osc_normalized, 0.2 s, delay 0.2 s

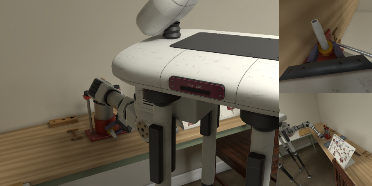R 744 -320 52, 76 38 -53, 30 52 80, 45. Base. Camera -330 824 894, 56 -74 -38, -81 -59 -5

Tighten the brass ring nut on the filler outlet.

[-0.003, 0.004, -0.005, 0.000, -0.010, 0.001, 0.40, 0.000, 0.000, 0.000]
